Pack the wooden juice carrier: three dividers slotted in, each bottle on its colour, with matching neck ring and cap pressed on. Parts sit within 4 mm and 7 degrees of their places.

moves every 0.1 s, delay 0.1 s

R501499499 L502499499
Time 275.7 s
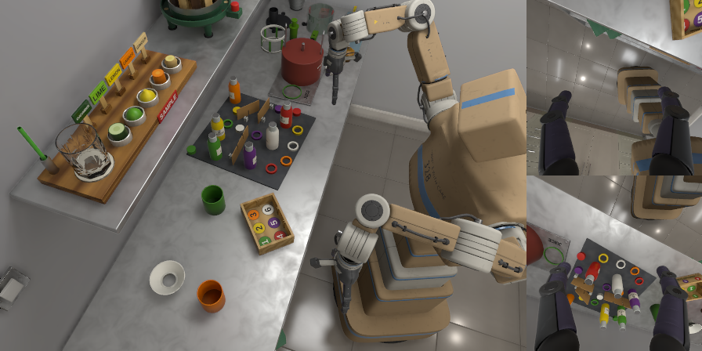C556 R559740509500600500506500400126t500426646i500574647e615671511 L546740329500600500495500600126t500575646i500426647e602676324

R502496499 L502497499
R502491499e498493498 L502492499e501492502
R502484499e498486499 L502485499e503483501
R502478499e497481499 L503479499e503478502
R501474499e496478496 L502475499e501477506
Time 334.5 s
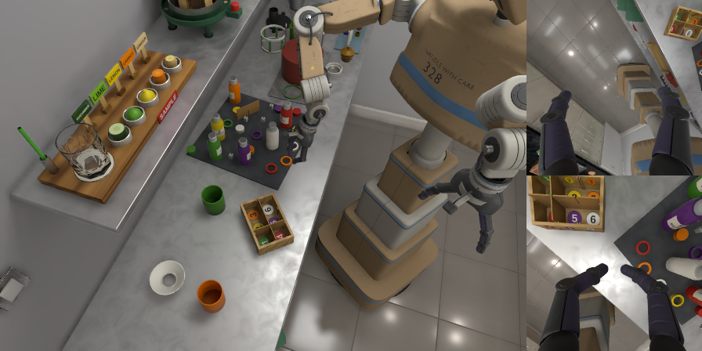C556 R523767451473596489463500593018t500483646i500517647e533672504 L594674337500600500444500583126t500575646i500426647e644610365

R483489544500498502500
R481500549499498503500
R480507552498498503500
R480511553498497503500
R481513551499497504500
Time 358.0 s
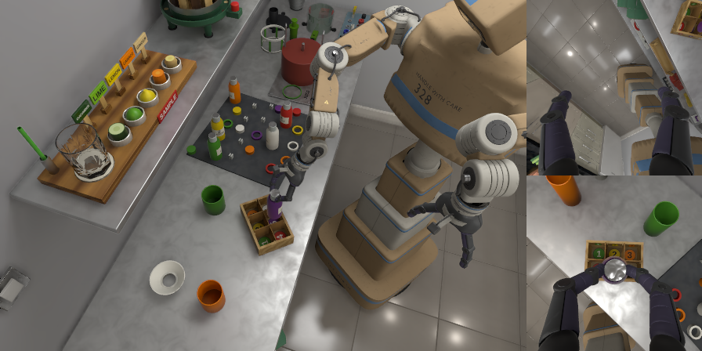C556 R507762407454587482463500593024t500481645i500521646e547681470 L594694337500600500444500583126t500575646i500426647e644629365

hold
R501498503
R500498504
hold
hold
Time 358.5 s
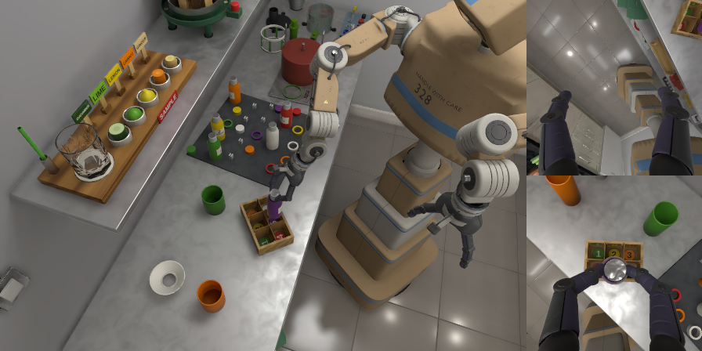C556 R507762408453587482463500593024t500481645i500521646e546681470 L594694337500600500444500583126t500575646i500426647e644629365

hold
R501503501
R501509501
R501516501
R501522501
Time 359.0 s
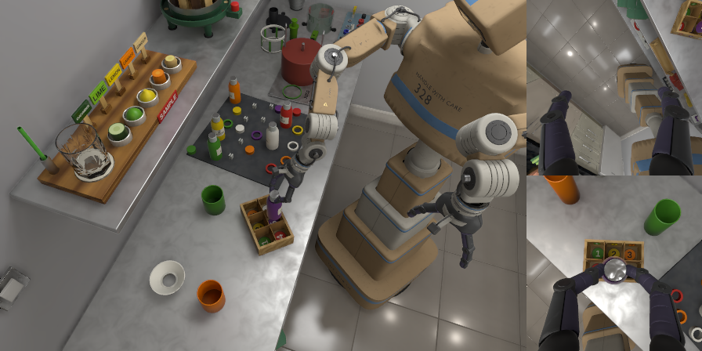C556 R506766407454587482463500593024t500481645i500521646e547684469 L594694337500600500444500583126t500575646i500426647e644629365

R502526502
R501525502
R501522502
R502516502
R502511502
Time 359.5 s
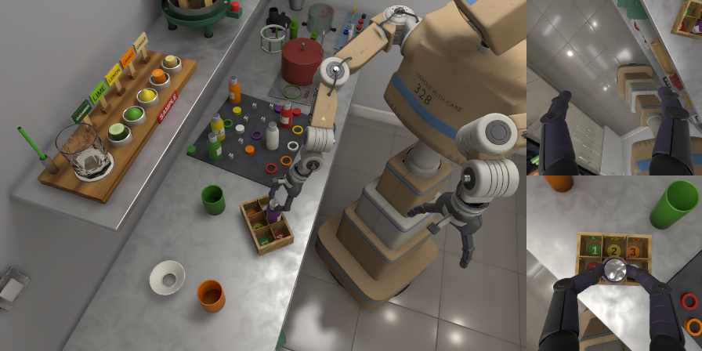C556 R506779407454587482463500593024t500481645i500521646e549691468 L594694337500600500444500583126t500575646i500426647e644629365

R501507502
R501503502
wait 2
R501499502t500512496i500481493
Rt500501500i500499500
Rt500498500i500502500
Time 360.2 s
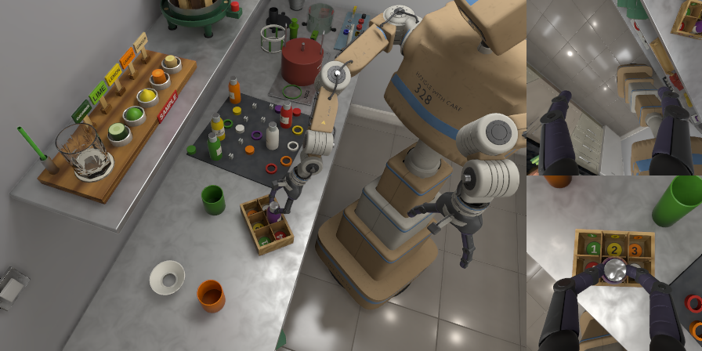C556 R506782407453587482463500593024t500480645i500521646e550694467 L594694337500600500444500583126t500575646i500426647e644629365

Rt500497500i500503500
Ri500502500
hold
hold
hold
R501495502t500496500i500503500
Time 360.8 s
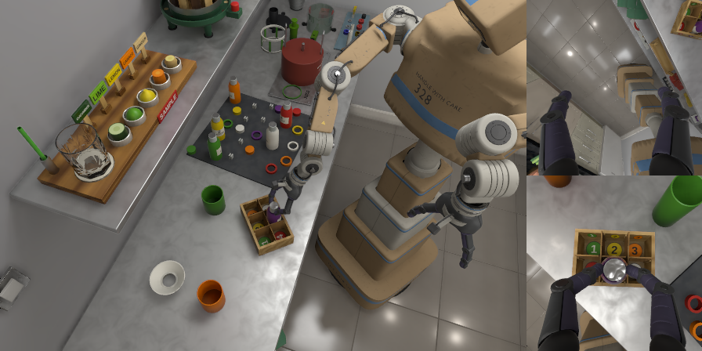C556 R506783407453587482463500593031t500477646i500524646e551695467 L594694337500600500444500583126t500575646i500426647e644629365

R501488502t500495500
R501481503i500503500
R501476506
R501479516501501500500
R501486531501503500500
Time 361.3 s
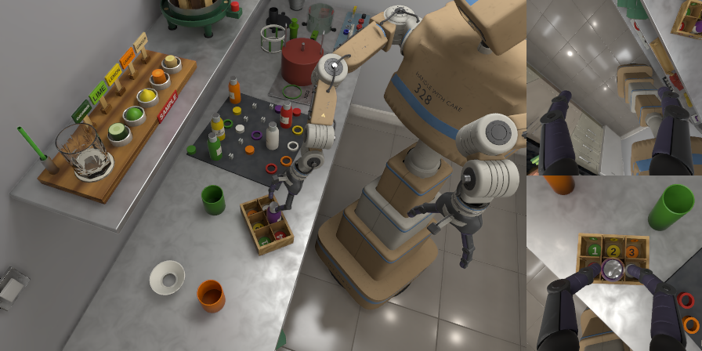C556 R506774410453587482464499593039t500472646i500528646e546688471 L594694337500600500444500583126t500575646i500426647e644629365

R501492543500504500500
R501495550500504500500
R501498555500505499500
R501500554500506499500
R501500553500506500500
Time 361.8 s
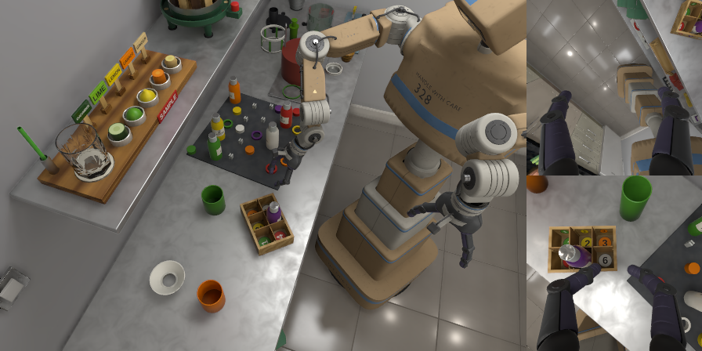C556 R507772436452586486472500596039t500472646i500528646e535684493 L594694338500600500444500583126t500575646i500426647e644629365

R501500553501506500500
R501500553501506500500e493494536
R501500553500507500500e497495537
R501500553500507500500e498499541
R501500552501506500500
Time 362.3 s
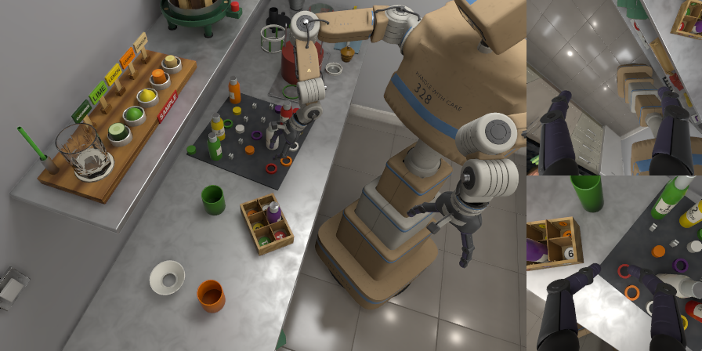C556 R507772462450586491482500598039t500472646i500528646e531682511 L594694338500600500443500583126t500575646i500426647e644629365

R501500552501506500500
R502501552500506500500
R502502551500505499500
R501503547500504500500
R501504538
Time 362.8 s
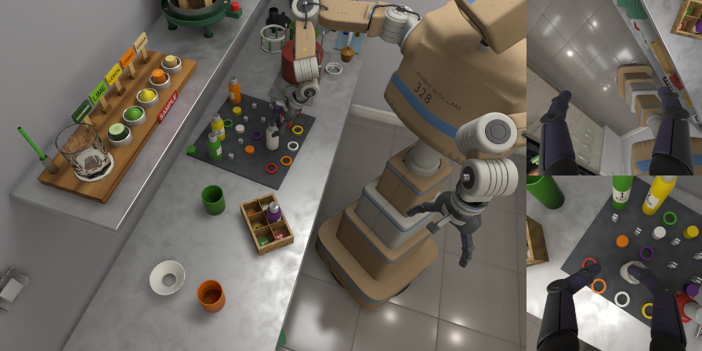C556 R507774490450587496492500600039t500472646i500528646e535683536 L594694338500600500443500583126t500575646i500426647e644629364

R501504526501502500500
R502503512
R502501504500500500500
hold
hold
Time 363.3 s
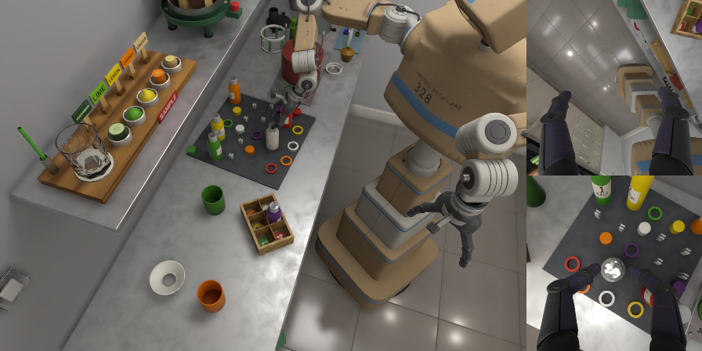C556 R507776500450587497494500600039t500472646i500528646e540684548 L594694338500600500444500583126t500575646i500426647e644629364

hold
hold
hold
R501498498
hold
R502498498
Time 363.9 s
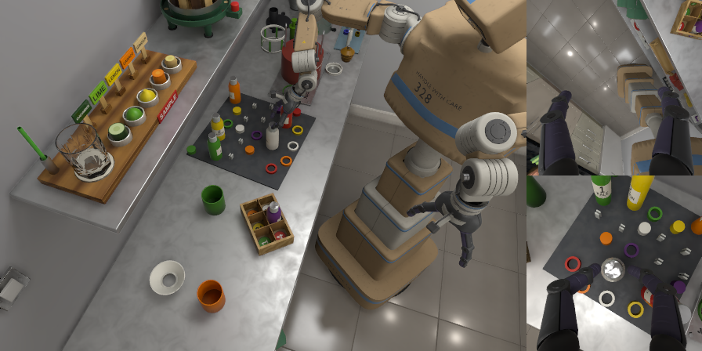C556 R507776500450587497494500600039t500472646i500528646e540684548 L594694338500600500444500583126t500575646i500426647e644629364

R502498499
hold
hold
R502505500
R502512500
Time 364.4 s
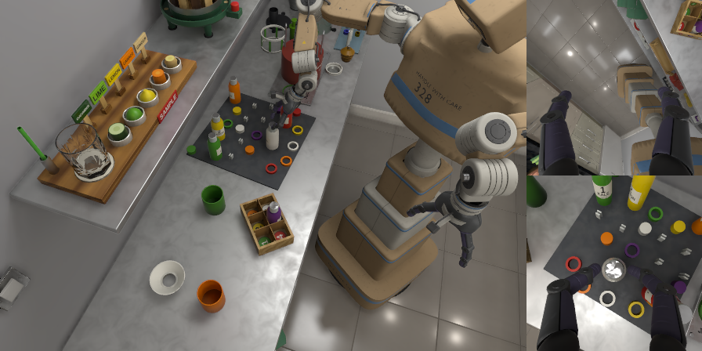C556 R507777500450587497494500600039t500472646i500528646e540684548 L594694338500600500444500583126t500575646i500426647e644629365

R501514500
R502512500
R502506501
hold
hold
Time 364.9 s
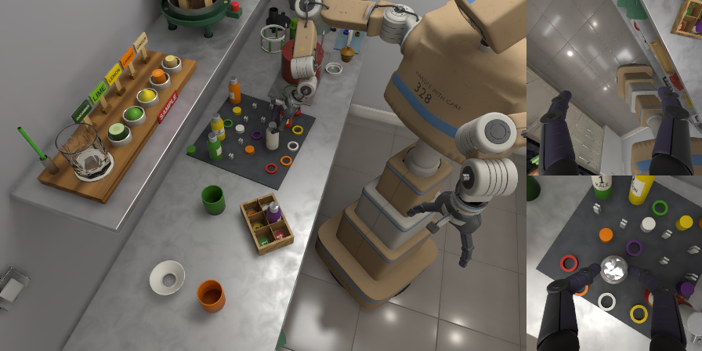C556 R507783500450587497494500600039t500472646i500528646e539687547 L594694338500600500444500583126t500575646i500426647e644629364

Rt500504500i500496500
Ri500495500
Rt500504500
Rt500504500i500495500
Rt500504500i500495500
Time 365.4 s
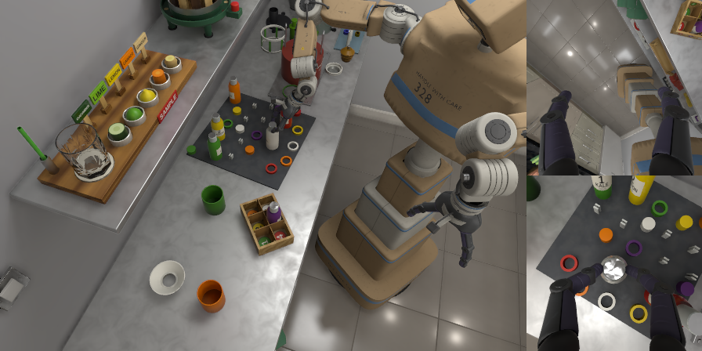C556 R507783500450587497494500600029t500477646i500523646e539687547 L594694338500600500443500583126t500575646i500426647e644629364

Rt500504500
Rt500503499i500495498
Rt500512496i500481493
Rt500521491i500469485
Rt500524489i500466483
Rt500525489i500466483
R502494499
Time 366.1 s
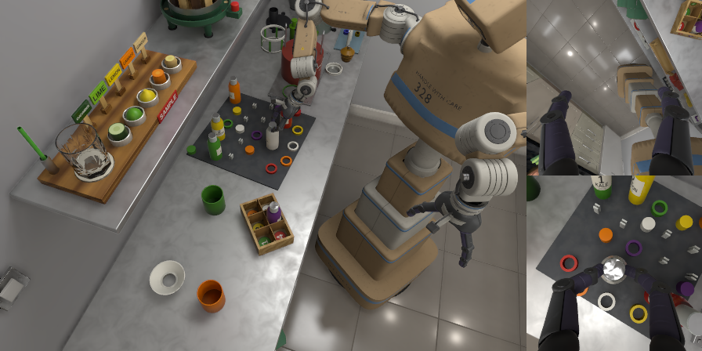C556 R507783500450587497494500600024t500480645i500520646e539687547 L594694338500600500444500583126t500575646i500426647e644629364

R502488499t500524490
R501480499
R501474498
R501476489500497500500e496488492
R500482477501494500500 Le496502503
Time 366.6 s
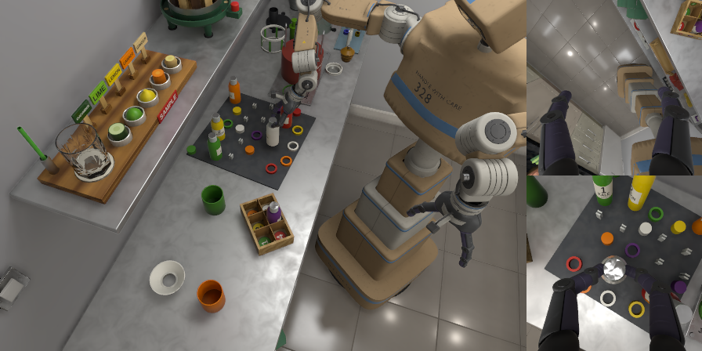C556 R507773498450587496492501600024t500480645i500520646e539683547 L594694338500600500443500582126t500575646i500426647e644630365

R498487464501491500500
R498488454500488500500
R498491451500486500500
R497490450500486501500
R498490450500486500500
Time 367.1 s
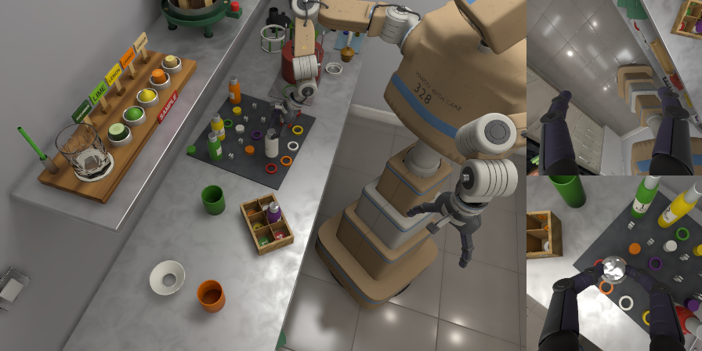C556 R505769477452587487473500596024t500480645i500520646e534680535 L594694338500600500444500583126t500575646i500426647e644629365

R498490450499486500500
R498490449499485500500
R498491449500486500500
R498490449500486501500
R498490449499486501500
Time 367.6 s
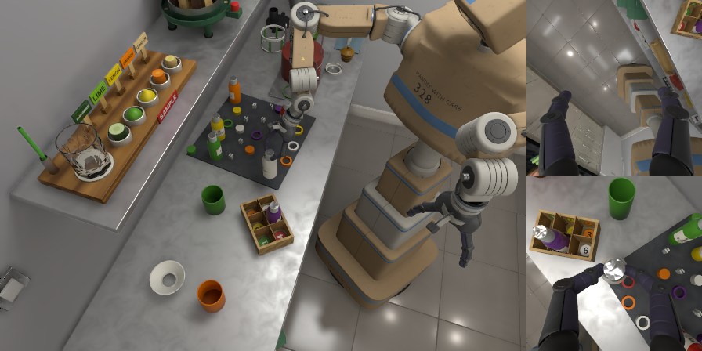C556 R503765446458587474447499585024t500480645i500520646e531678513 L594694338500600500444500583126t500575646i500426647e644629365

R497491453499487500500
R498491458499488500500
R499492469499491500500
R500494480500494501500
R501496491500497501500
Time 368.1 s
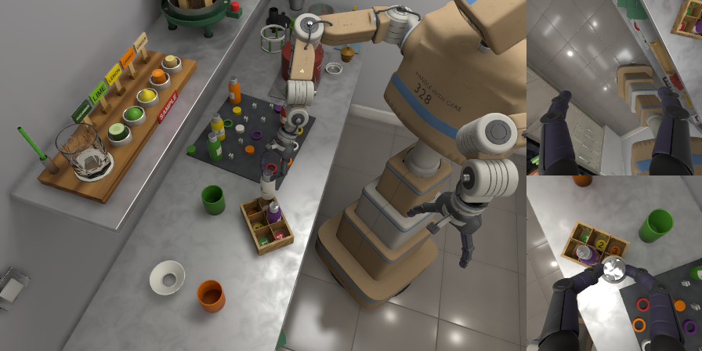C556 R501762427464587466432500573024t500480645i500520646e533678501 L594694337500600500444500583126t500575646i500426647e644629365

hold
R501498501
hold
hold
R501500497
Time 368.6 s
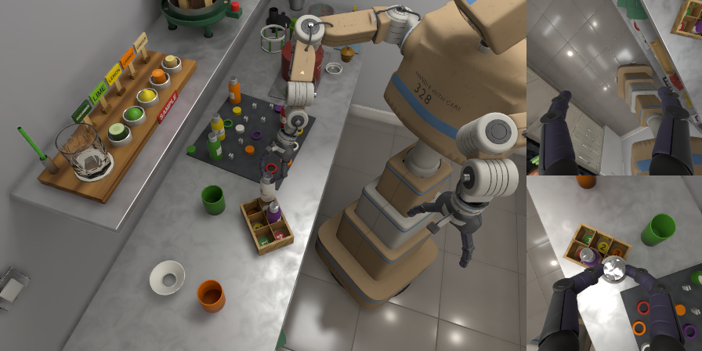C556 R501762425464587466431500572024t500480645i500520646e533678499 L594694337500600500444500583126t500575646i500426647e644629365

R501502493
R502505493
R502509496500500500500
R502513498
R501515500
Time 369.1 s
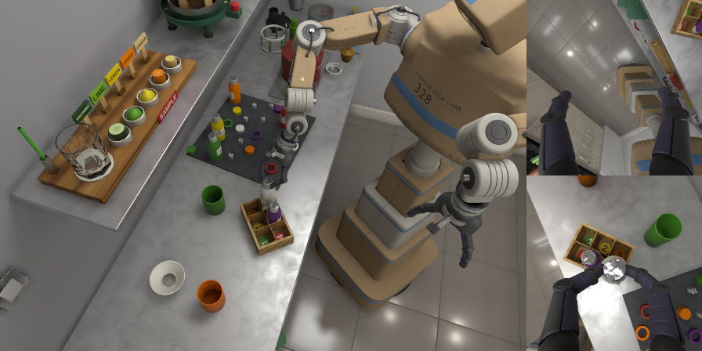C556 R501766422464587466431500572024t500480645i500520646e534680496 L594694337500600500444500583126t500575646i500426647e644629365

R501521501
R501524501
R502522501
R502519501
R502513501
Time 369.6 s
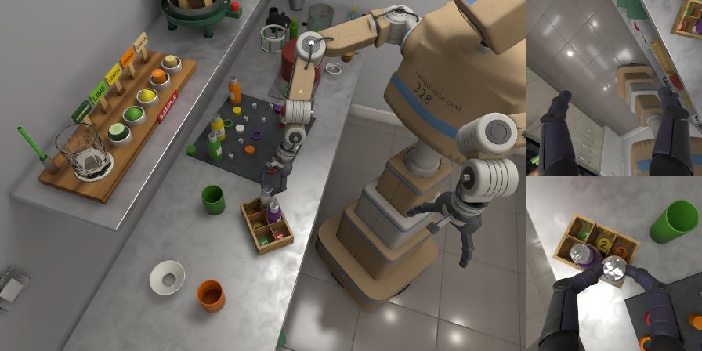C556 R501778422464587466431500572024t500480645i500520646e535688493 L594694337500600500444500583126t500575646i500426647e644629365

R501508501
R502503501
hold
hold
hold
hold
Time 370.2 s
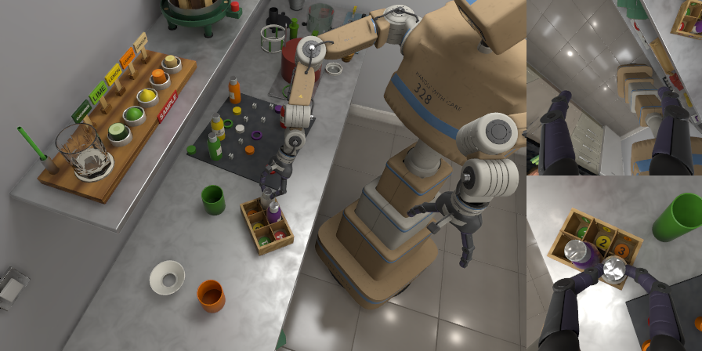C556 R501782422464587466431500572024t500480645i500520646e535691493 L594694337500600500444500583126t500575646i500426647e644629365

R501499500t500519492i500472487
Rt500508498i500488497
R501499501t500499500i500501500
Rt500497500i500503500
Rt500497500i500503500
hold
R501498501t500496500i500504500
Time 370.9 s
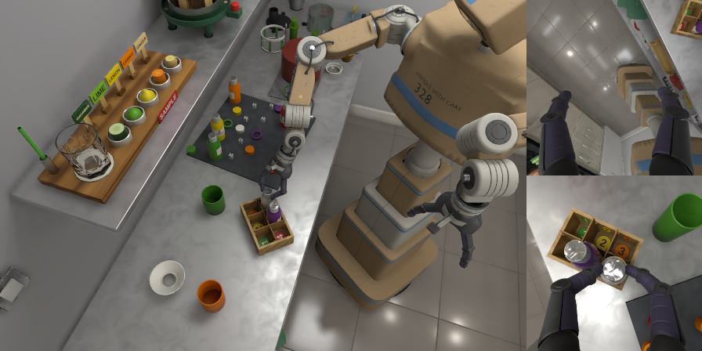C556 R501782422464587466431500572031t500476646i500523646e536691492 L594694337500600500444500583126t500575646i500426647e644629365

R502492501t500496500i500504500
R501485501
R500479503500501500500i500502500
R500478508500502500500t500499500
R497482521500506500500
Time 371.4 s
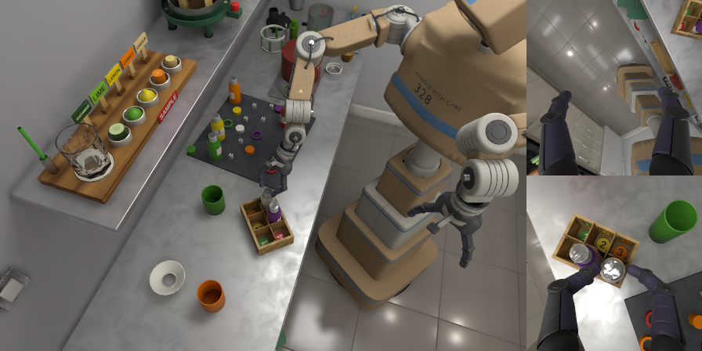C556 R501776423463587466432500573039t500472646i500527646e535688494 L594694337500600500444500583126t500575646i500426647e644629365

R493488535500511501500
R490494545499514501500
R489496550499515501500
R489497551499516501500e497496531
R489499551499516502500
